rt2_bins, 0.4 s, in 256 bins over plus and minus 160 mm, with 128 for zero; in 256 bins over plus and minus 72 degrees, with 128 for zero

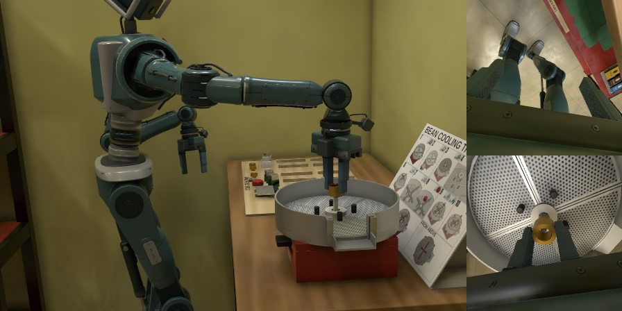R 396 -652 183, 0 0 -100, 35 -94 0, 31. L 227 156 37, 0 -24 -97, 44 -87 22, 110. Base. Camera -131 -1695 549, 26 94 -24, 96 -28 -5

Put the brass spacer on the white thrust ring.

0 128 128 120 128 128 128 209 128 128 128 128 128 128 0 128 128 128
